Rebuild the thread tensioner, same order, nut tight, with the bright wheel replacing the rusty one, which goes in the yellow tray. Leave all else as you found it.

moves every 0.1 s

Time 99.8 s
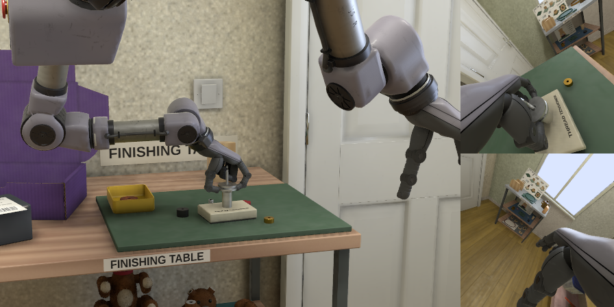C512 R576564499500600500596500527096t515488623i526605624m505606625r484606622l460602603e511464443 L500613680502600501414502448025t514481608i523427609m505455562r488457555l472460550e401565641

hold
Lt502492498i499508498
L500500501500499500500t501497499i500503499
Lt500501500i500499500
L500499500500499500500
L500493500t500501500i500499500
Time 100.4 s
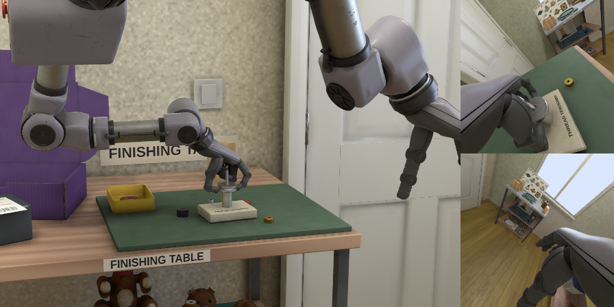C512 R576564499500600500596500527096t515488623i526605624m505606625r484606622l460602603e511464443 L500613680502600501415502447027t514482608i523426609m505455562r488457555l472460550e401565641

L500486500t500501500
L500478500t500503500i500497501
L500474500500501500500t500507504i500493506m500501503r500501503l500501503
L500471500t501507506i501493507m500502507r500501505l501502505
L500471501t501504505m500501508r500501506l501503506
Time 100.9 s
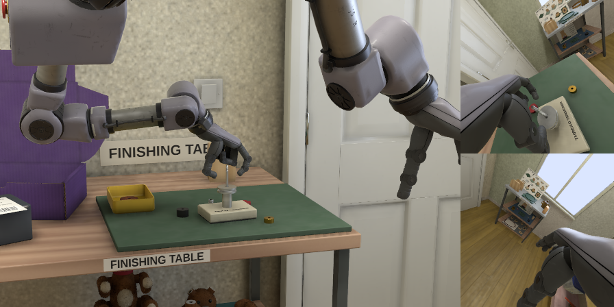C512 R576564499500600500596500527096t515488623i526605624m505606625r484606622l460602603e511464443 L500603680502600501415502448034t514487611i524420613m505456564r488458557l472460552e399562647

L501473502500502501500t501501503m500501507r500501506l500501505
L502479504500504501500m500500505r500501505l500500504
L506498512500508500500r500501504
L510519521500512500500
L513531526500516500500m500500501
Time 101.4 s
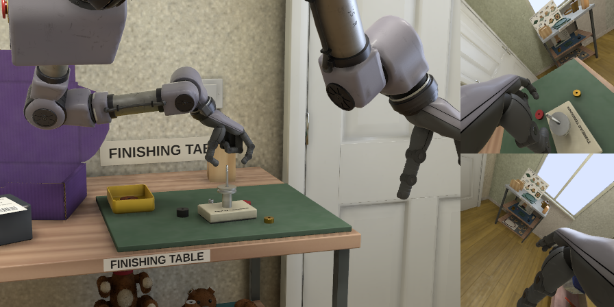C512 R576564499500600500596500527096t515488623i526605624m505606625r484606622l460602603e511464443 L502596684501600501410502456037t515490615i524417616m505457573r489460565l473462559e400556659

L513534528500517499500
L513537529500517499500
L513537529500517499500
L513533526500516500500
L511528522500514500500
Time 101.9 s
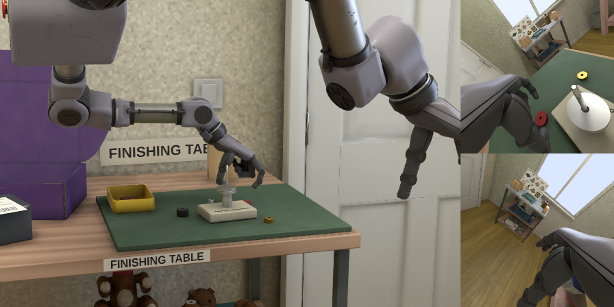C512 R576564499500600500596500527096t515488623i526605624m505606625r484606622l460602603e511464443 L510616700502600500401502488037t515490615i524417616m505457574r489460566l473462559e412557663

L508521516500510500500
L505514510501507500500
L502506505
hold
hold
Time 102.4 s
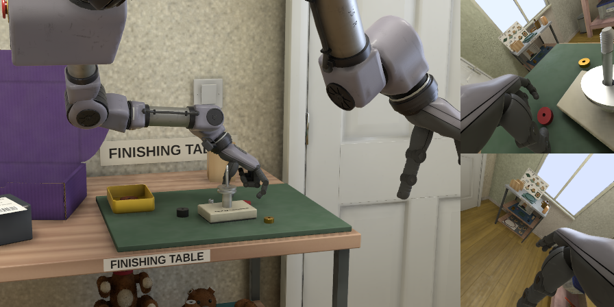C512 R576564499500600500596500527096t515488623i526605624m505606625r484606622l460602603e511464443 L512622705502600500400502499037t515490615i524417616m505457574r489460566l473462559e420557664

L500500500
hold
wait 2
L500504500499500500500t501497495i500504495
L500509500t501495493i500505493
L500513500i500505494
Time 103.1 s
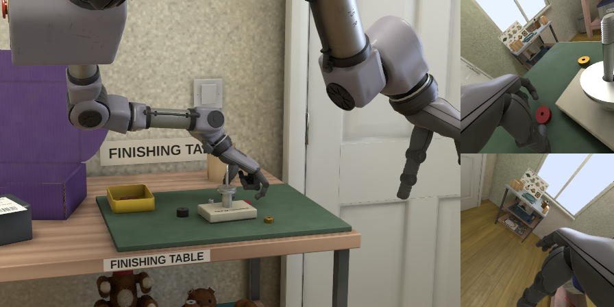C512 R576564499500600500596500527096t515488623i526605624m505606625r484606622l460602603e511464443 L512625705502600499400502498031t516486610i524422611m505457574r489460566l473462559e421558664

L500514500t500495498i500504498
L500512500t500495500i500505500
L500508500i500505500
L500504500t500495500i500505500
Lt500495500i500505500
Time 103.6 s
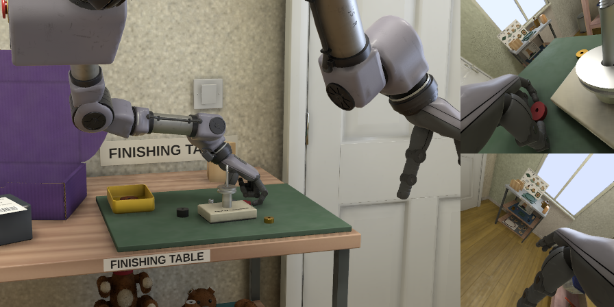C512 R576564499500600500596500527096t515488623i526605624m505606625r484606622l460602603e511464443 L512629705502600500400502498023t516481608i523429610m505457574r489460566l473462559e423559662

Lt499496500i499505500
Lt499496500i499505500
Li500505500
L500500499t500501500i500501499
L499494499t501498499i500503498m500500498r500500498l500500499
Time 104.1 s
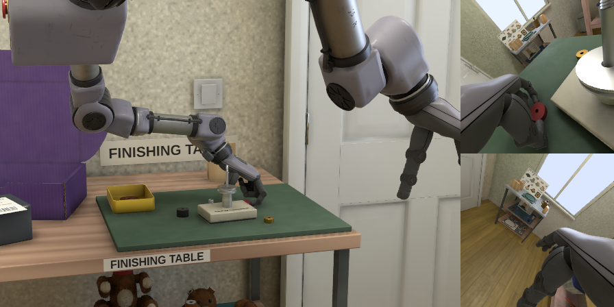C512 R576564499500600500596500527096t515488623i526605624m505606625r484606622l460602603e511464443 L512629705502600500400502498019t515479609i523433610m505457574r489460566l473462559e423559662

L499487498t501497499i500503498m500500497r500500497l500500497
L497478494t501495499i500504499m500500497
L494472487t500496499m500500497r500500497
L491465480i500505499m500500497r500500497l500500498
L489459476m500500497l500500498
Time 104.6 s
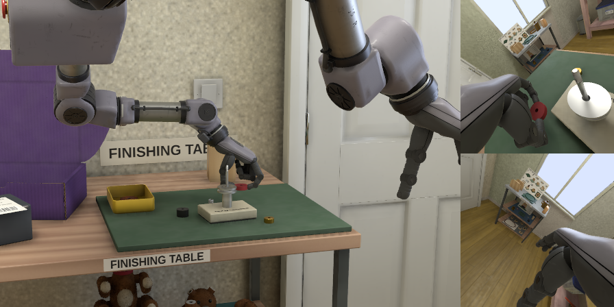C512 R576564499500600500596500527096t515488623i526605624m505606625r484606622l460602603e511464443 L509614698502600500400502498017t515477608i523433610m505457569r489460561l473462555e413556665

L488456474m500500497r500500497l500500498
L487457473
L487464471m500500497r500499498l500499498
L487473470
L490485475
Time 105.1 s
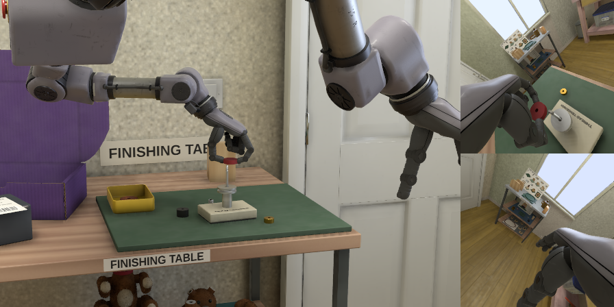C512 R576564499500600500596500527096t515488623i526605624m505606625r484606622l460602603e511464443 L503596685502600500400502498016t515476608i523433610m505457565r488459558l473461553e397543673

L493494483m500499499r500499499l500499499
L496500492
hold
L500500500
hold
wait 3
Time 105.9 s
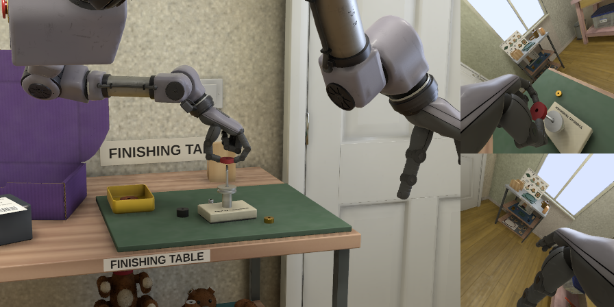C512 R576564499500600500596500527096t515488623i526605624m505606625r484606622l460602603e511464443 L501595680502600500400502498017t515476608i523433610m505456564r488458557l472460552e395542673

L501504500
L501507500500499499500
L501508499
L500507500
hold
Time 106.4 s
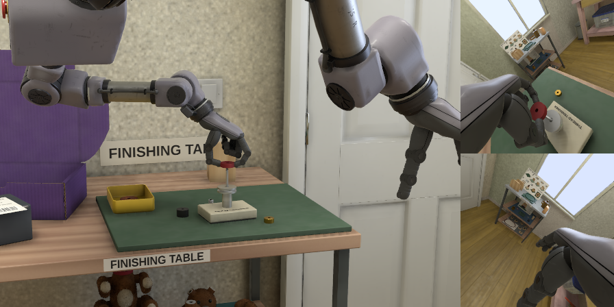C512 R576564499500600500596500527096t515488623i526605624m505606625r484606622l460602603e511464443 L501598680502600499400502498017t515476608i523433610m505456564r488458557l472460552e395545670

hold
hold
L500500500
hold
hold
hold
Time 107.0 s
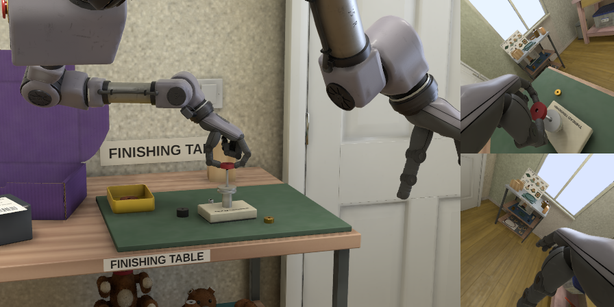C512 R576564499500600500596500527096t515488623i526605624m505606625r484606622l460602603e511464443 L501598680503600500400503498017t515476608i523433610m505456564r488458557l472460552e395546669

L500507500
L500515500
L500522500
L500525500
L500525499500500501500
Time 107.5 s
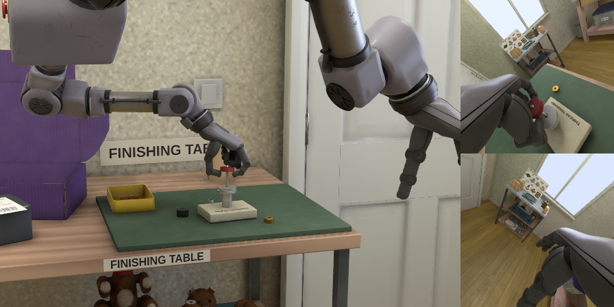C512 R576564499500600500596500527096t515488623i526605624m505606625r484606622l460602603e511464443 L502605681503600500400503498013t516475607i522437609m505455562r488458557l472460552e397552663

L498519498t500497500i500503499
L494517496t500497500i500503499
Lt500497500
Lt500497500i500503500
Lt500497500
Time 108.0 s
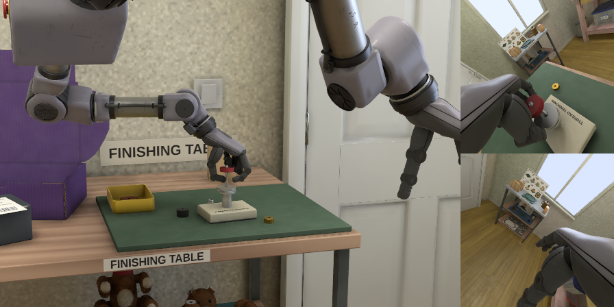C512 R576565499500600500596500527096t515488623i526605624m505606625r484606622l460602603e511464443 L502609681501600499400501498008t516471607i522441608m505455562r488458557l472460552e398554661

Li500503500
Lt500497500i500503500
Li500503500
L500501499500500500500t500497499i500503500
Lt500497499
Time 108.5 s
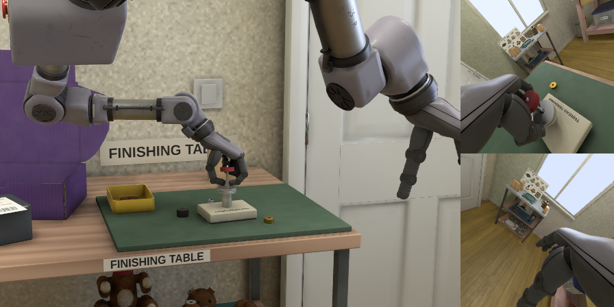C512 R576564499500600500596500527096t515488623i526605624m505606625r484606622l460602603e511464443 L501610681502600499400502498001t516467607i522446608m505455563r488458557l472460552e398554661

Lt500497500i500502500
Lt500497500i500502500
Li500502500
Lt500498500i500503500
Li500501500m500500501
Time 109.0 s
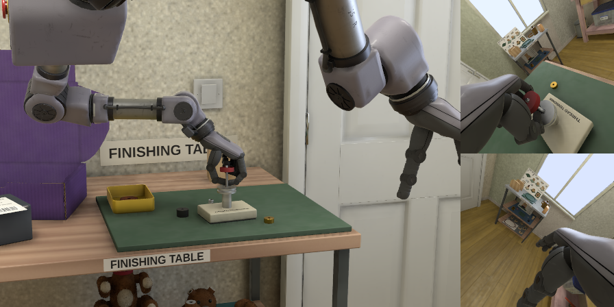C512 R576564499500600500596500527096t515488623i526605624m505606625r484606622l460602603e511464443 L501610681502600499400502498000t516463607i521449608m505456564r488458557l472460552e398554661

L500500496t500505501i501493501m500501503r500501503l500501502
Lt500514502i502482502m500501507r500502506l500501504
Lt500517502i502477502m500501505r500502507l500500506
Lt500514501m500500505r500501506l500501505
Lt500508500m500500504l500501504
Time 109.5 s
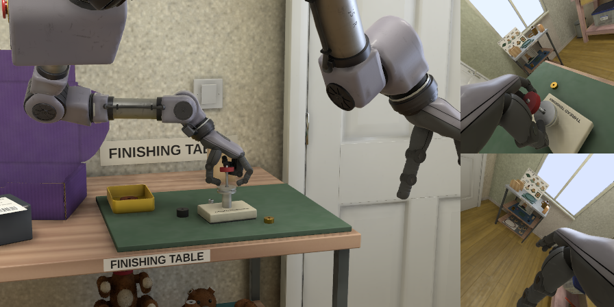C512 R576564499500600500596500527096t515488623i526605624m505606625r484606622l460602603e511464443 L501610681502600499400502498024t516480609i523426610m505457568r489460565l473462558e398554662

Lm500500505
Lm500500506
Lm500499507
Lm500499507
Lm500498508
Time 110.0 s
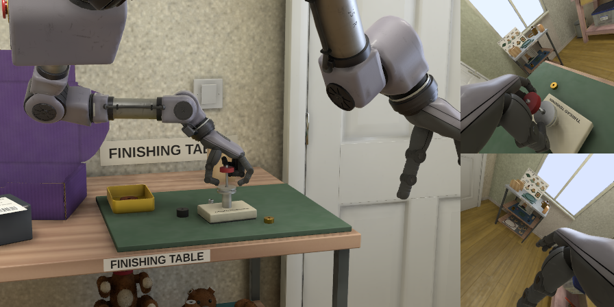C512 R576564499500600500596500527096t515488623i526605624m505606625r484606622l460602603e511464443 L501610681502600499400502498027t516482609i523425610m505456575r489460566l473462560e398554661

hold
L499500497
L499499496501498500500
L500498495501496500500
L500498494501494500500
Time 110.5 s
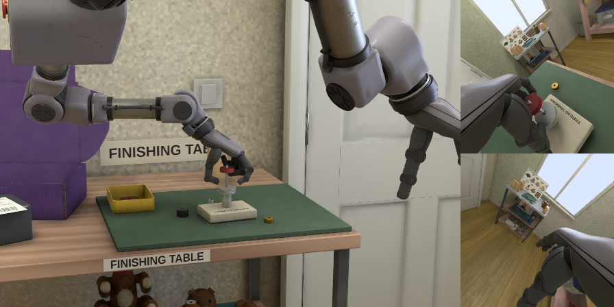C512 R576564499500600500596500527096t515488623i526605624m505606625r484606622l460602603e511464443 L501609681502600499400502495027t516482609i523425610m505455578r489460566l473462560e398554661

L499498494501494500500
L499496494501493500500m500500501
L499494495501492500500
L499491496501489500500m500501499
L499489497501488500500m500501497
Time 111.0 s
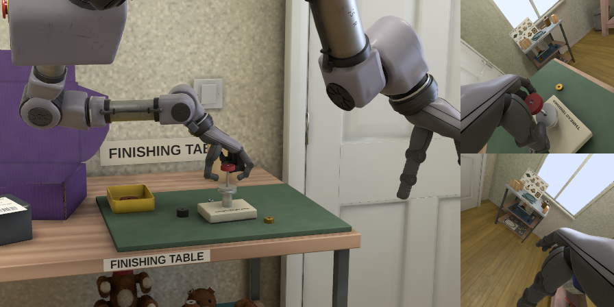C512 R576564499500600500596500527096t515488623i526605624m505606625r484606622l460602603e511464443 L501605680502600500402502479028t516482609i523425610m505455580r489460566l473462560e397556657

L500488497501488500500m500501496
L500489497500489500500m500501496
L500493497500491500500m500501497
L500496500501494500500
L500497501
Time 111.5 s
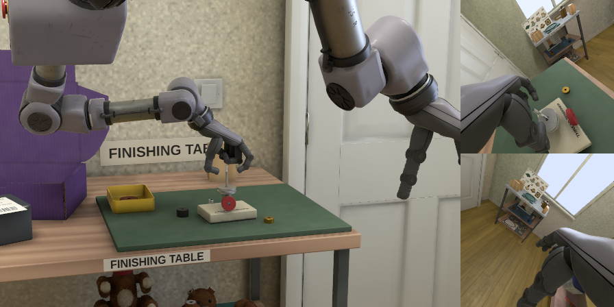C512 R576564499500600500596500527096t515488623i526605624m505606625r484606622l460602603e511464443 L501601679502600501407502464027t516482609i523425610m505456574r489460566l473462560e398559653

hold
hold
hold
hold
hold
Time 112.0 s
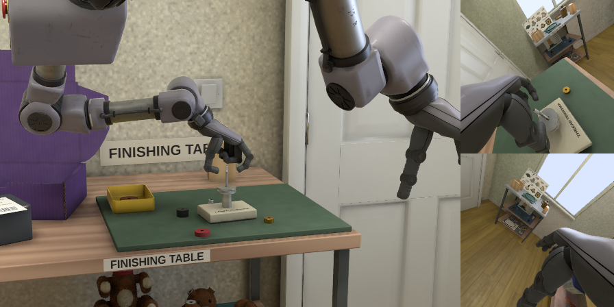C512 R576564499500600500596500527096t515488623i526605624m505606625r484606622l460602603e511464443 L501601679502600501407502464027t516482609i523425610m505456574r489460566l473462560e397559653

hold
hold
L500493500t500502499i500499499
L500485499t499505503i500495503
L499479496500501500500t500506505i501493506
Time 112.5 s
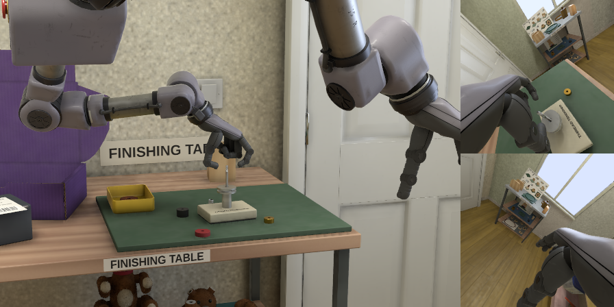C512 R576564499500600500596500527096t515488623i526605624m505606625r484606622l460602603e511464443 L501597679502600501407502464031t515485610i524422612m505456574r489460566l473462560e397557655

L496481490500502500500
L492497478500505500500t500503504
L488517467499507500500
L486530461499508500500
L485534461500509500500
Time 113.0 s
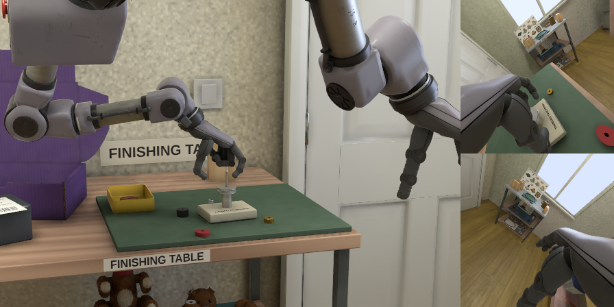C512 R576564499500600500596500527096t515488623i526605624m505606625r484606622l460602603e511464443 L496600666502600501404502473038t515490615i524418616m505456574r489460566l473462560e392561644

L485536461500509500500
L486536463500508500500
L487534466500507500500
L489530470499506500500
L491523477499505501500
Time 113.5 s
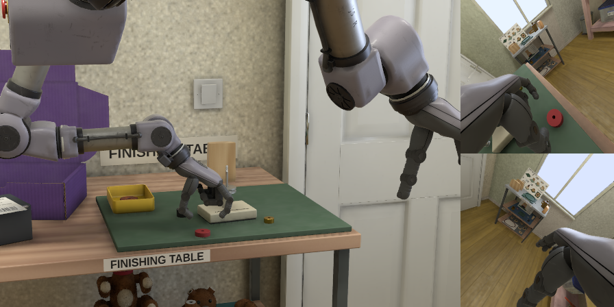C512 R576564499500600500596500527096t515488623i526605624m505606625r484606622l460602603e511464443 L488620646502600500401502488038t515490615i524418616m505456574r489460566l473462560e389565615

L495514486500503500500
L497507493
L499502498
hold
hold
hold
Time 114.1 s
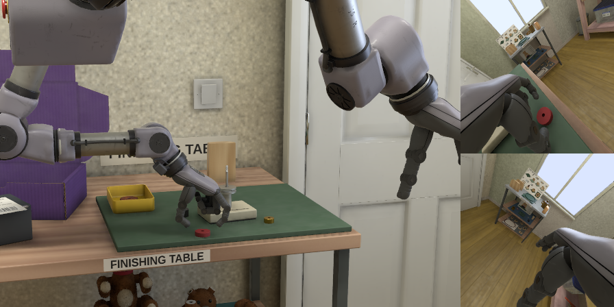C512 R576564499500600500596500527096t515488623i526605624m505606625r484606622l460602603e511464443 L487622643502600500401502489038t515490615i524418616m505456574r489460566l473462560e389565610

hold
hold
L500504500t500497495i500504495
L500509501t500495493i500505494
L500513501t500495494i500505495
L500514500500501501500t500495497i500505498
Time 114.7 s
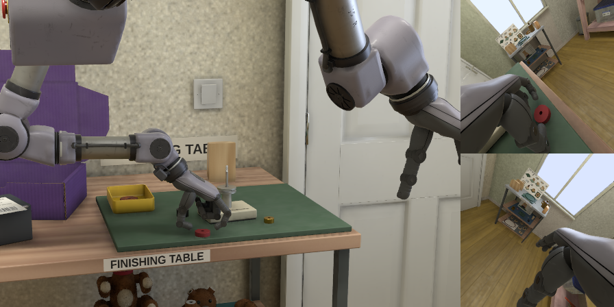C512 R576564499500600500596500527096t515488623i526605624m505606625r484606622l460602603e511464443 L487626644502600500401502489030t515484609i524423610m505456574r489460566l473462560e389565610

L500511500t500495499i500504499
L500507500500500500500i499505500
L499504500t500494500i499505500
Li499505500
Li499505500
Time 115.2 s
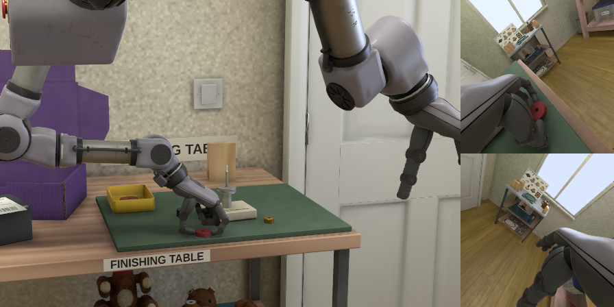C512 R576564499500600500596500527096t515488623i526605624m505606625r484606622l460602603e511464443 L487629644501600500401501490020t515478608i523430610m505456574r489460566l473462560e390565610

Li499505500
Lt500501499i500501499
L500499500t501498499i500503498m500500498r500499498l500500498
L500494501m500500497r500500497
L501488503t501495499i500504499m500500497l500500497
L503481508500498500500t500496499m500500497r500500497
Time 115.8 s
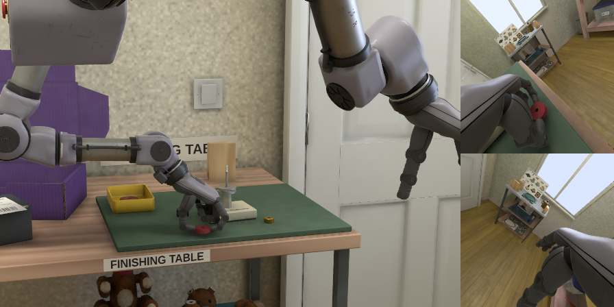C512 R576564499500600500596500527096t515488623i526605624m505606625r484606622l460602603e511464443 L487626644501600500401501490018t516477608i523432609m505456571r489460563l473462557e390565611

L506476515500497500500m500500497r500500497l500500498
L509470523500495500500m500500497l500500498
L511466530500494500500i500505499m500500497r500500497l500500498
L513462533500493500500
L512463534500493500500m500500497r500499498l500499498
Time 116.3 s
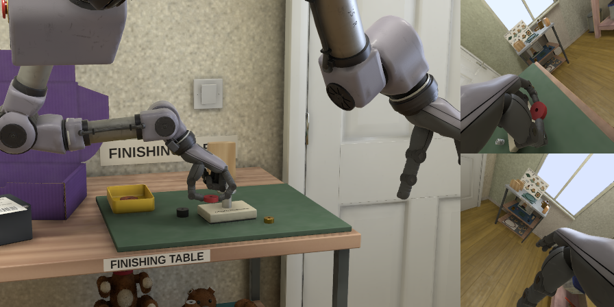C512 R576564499500600500596500527096t515488623i526605624m505606625r484606622l460602603e511464443 L492610657501600500402501480017t515477608i523432610m505456567r489460559l473462554e390564629

L512463534500493500500
L512465535500493500500
L513475534500493500500m500499499r500499499l500499499
L512487532500493500500
L510495526501494500500
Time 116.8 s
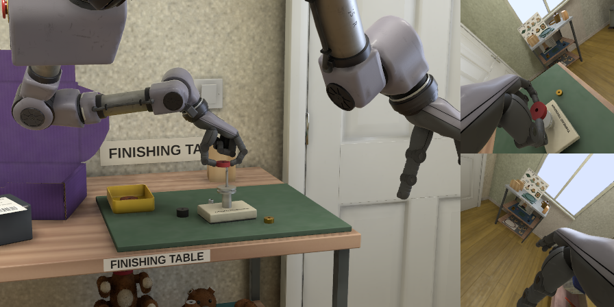C512 R576564499500600500596500527096t515488623i526605624m505606625r484606622l460602603e511464443 L499595675501600500405501468018t515477608i523432610m505456564r488458558l472461552e394556656

L507498518501496500500
L503500508
hold
hold
L500501500
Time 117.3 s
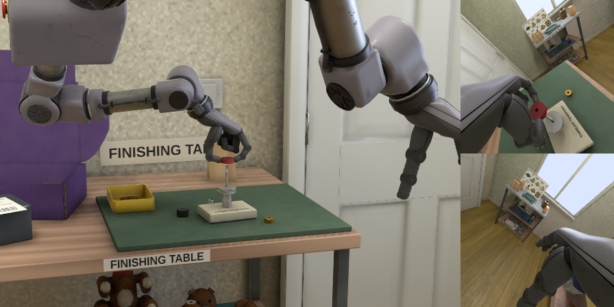C512 R576564499500600500596500527096t515488623i526605624m505606625r484606622l460602603e511464443 L500595680501600501407501464018t515477608i523432610m505455564r488458557l472460552e396554659

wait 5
L500499499
hold
hold
hold
L500502500
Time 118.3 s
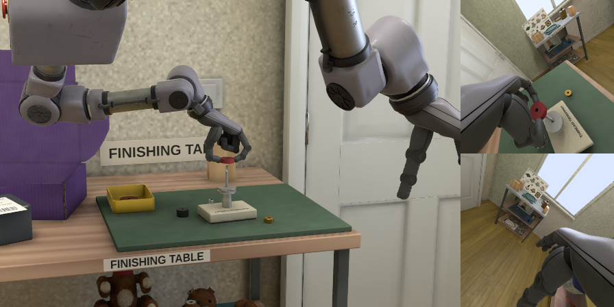C512 R576564499500600500596500527096t515488623i526605624m505606625r484606622l460602603e511464443 L500595679501600501407501464018t515477608i523432610m505455564r488458557l472460552e396555659

L500504500
L500505500
L500504500
L500503500
L500503500
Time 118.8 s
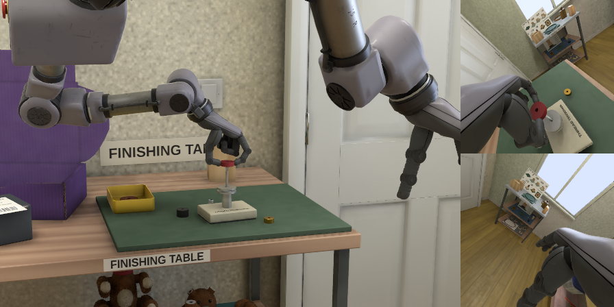C512 R576564499500600500596500527096t515488623i526605624m505606625r484606622l460602603e511464443 L500597679501600501407501464018t515477608i523432610m505455564r488458557l472460552e396556657

L500503500
L500504500
L500504500
L500503500
hold
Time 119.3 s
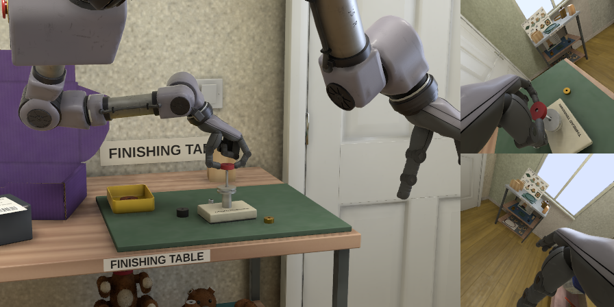C512 R576564499500600500596500527096t515488623i526605624m505606625r484606622l460602603e511464443 L500599679501600501407501465018t515477608i523432610m505455564r488458557l472460552e397557656

hold
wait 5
L500503500
L500505500
L500505499
L500505500
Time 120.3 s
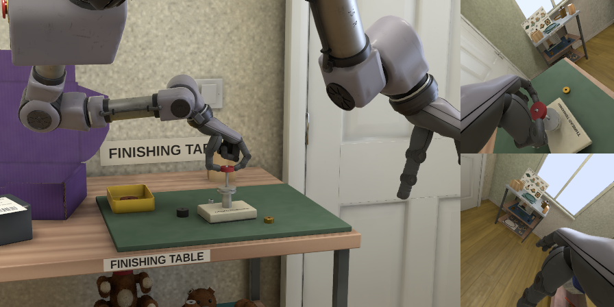C512 R576564499500600500596500527096t515488623i526605624m505606625r484606622l460602603e511464443 L500600679501600501407501464018t515477608i523432610m505455564r488458557l472460552e397558654

L500506500
L499507500
L499507499
L500509499
L500509500
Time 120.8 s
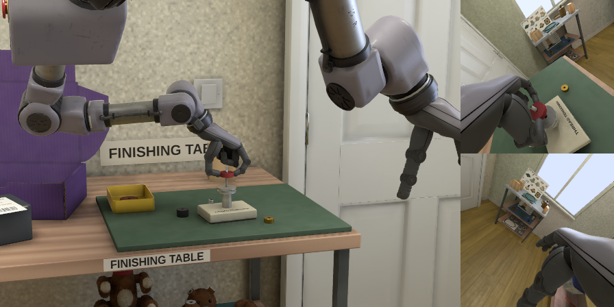C512 R576564499500600500596500527096t515488623i526605624m505606625r484606622l460602603e511464443 L500603679501600501407501464018t515476608i523432610m505455564r488458557l472460552e397559652

L500510500t500499500i500504498m500500501
L500510500m500501502r500500501l500500501
L500509500m500501503r500500502l500501502
L500508500
L500507500i500503499m500500502r500501502
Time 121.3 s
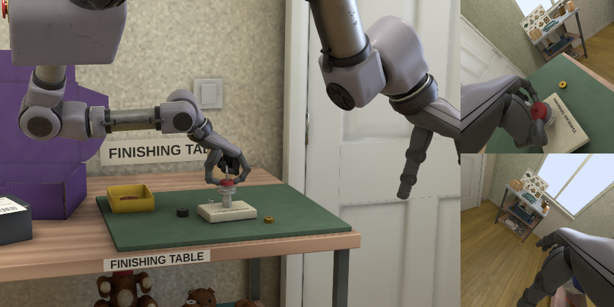C512 R576564499500600500596500527096t515488623i526605624m505606625r484606622l460602603e511464443 L500609679501600501407501465018t515477609i523432609m505456567r488458559l473461554e398561649

hold
hold
hold
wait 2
L500501500500499500500t500499500i500502500
Lt501500500i500501500
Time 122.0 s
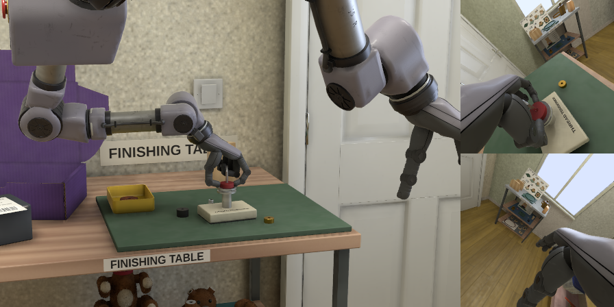C512 R576564499500600500596500527096t515488623i526605624m505606625r484606622l460602603e511464443 L500610679501600501407501464018t515477609i523432610m505456568r489459560l473461554e399562648

L500500500500498500500t500501500i500499500
L500499500
L500493499t500502500i500499500
L500486500t500502500i500499500
L500478500t500505500i501495500
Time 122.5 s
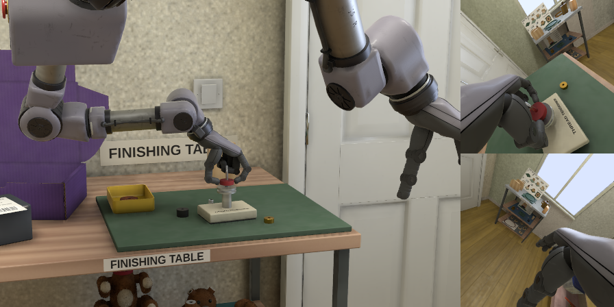C512 R576564499500600500596500527096t515488623i526605624m505606625r484606622l460602603e511464443 L500608679501600501407501462020t515479609i523431610m505456568r489459560l473461554e398561649

L500471500500501500500t500507501i501492500m500500503r500501503l500501503
L500469500t501505500m500500505r500501504l500501504
L502471500499501500500m500500505r500500504l500501504
L512488496r500500503
L524504491500501500500m500500502
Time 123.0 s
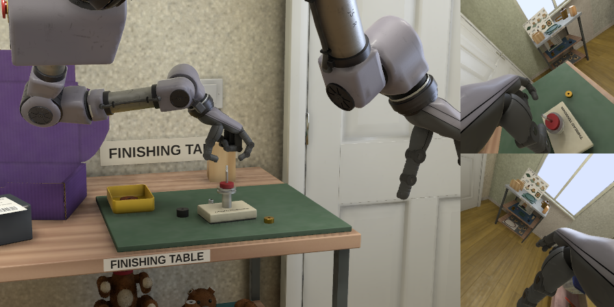C512 R576565499500600501596500527096t515488623i526605624m505606625r484606622l460602603e511464443 L502594679501600500407501464031t516485609i524422610m505456573r489460565l473463559e399557657

L530523486l500500501
L531534487
L530541487
L529543487
L525539489
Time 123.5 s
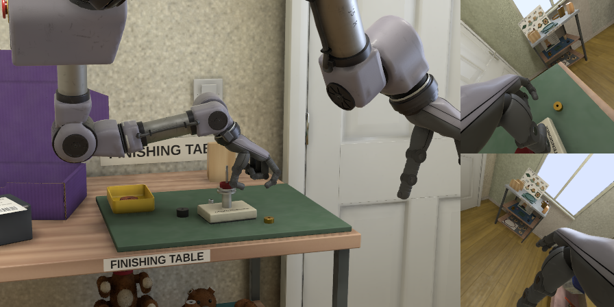C512 R576564499500600500596500527096t515488623i526605624m505606625r484606622l460602603e511464443 L518612672501600500407501464031t516485609i524422610m505456574r489460566l473463559e420571633

L522535491
L517526493
L510517496
L504507499
hold
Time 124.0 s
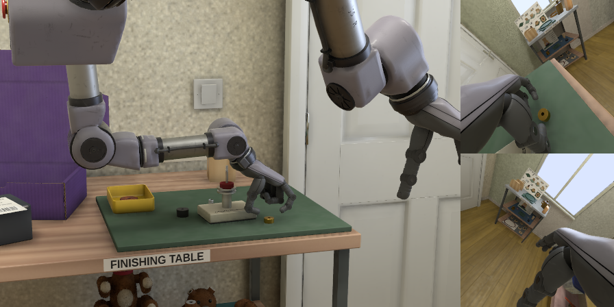C512 R576564499500600500596500527096t515488623i526605624m505606625r484606622l460602603e511464443 L526623669501600500407501464031t516485609i524422610m505456574r489460566l473463559e429573626

hold
hold
L500500500
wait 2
L499503500t500496500i500503500
L499507499t500495500i500505500
L499510499
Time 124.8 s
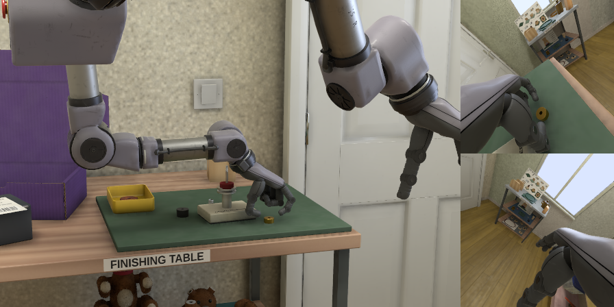C512 R576564499500600500596500527096t515488623i526605624m505606625r484606622l460602603e511464443 L526626668501600500407501464025t516482609i523426610m505456574r489460566l473463559e429573626

L500511499500500499500t500496500i500505500
L500509500t500496500i500505500
L499507500t500496500i500505500
L500504500i500506500
Lt500498500i500506500
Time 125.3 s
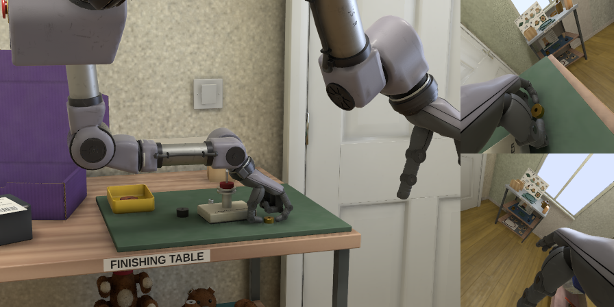C512 R576564499500600500596500527096t515488623i526605624m505606625r484606622l460602603e511464443 L526629668502600500407502464017t516477608i523434610m505456574r489460566l473463559e429573625

Lt500497500i500506500
Li500506500
Lt500496500i500506500
L500500500t500496500i500506499
L499494500t500499500i500502499
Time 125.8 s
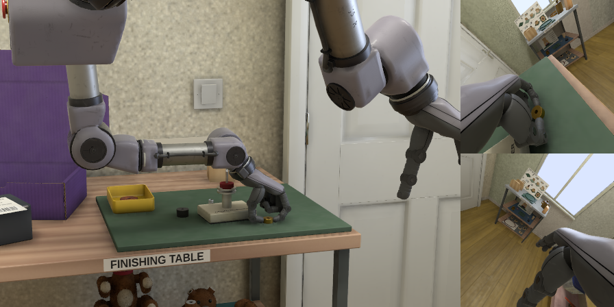C512 R576564499500600500596500527096t515488623i526605624m505606625r484606622l460602603e511464443 L526629668502600500407502464011t516475609i522441611m505456574r489460566l473463559e429573625

L497487501t500497498i500503497m500500498r500500499l500500499
L493478504t501496498i500504497m500500497r500500497l500500497
L488471506t501495498i500506497m500500497
L481463508t500496499m500500497r500500497
L476458510m500500497r500500497l500500498
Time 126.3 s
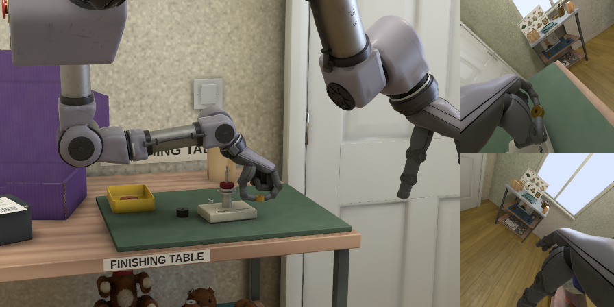C512 R576564499500600500596500527096t515488623i526605624m505606625r484606622l460602603e511464443 L519614671503600501407503464010t515473608i522440610m505456570r489460562l473463557e422572630

L474456512m500500497l500500498
L473457513m500500497r500500497l500500498
L470463514
L469474514m500500497r500499498l500499498
L475486510
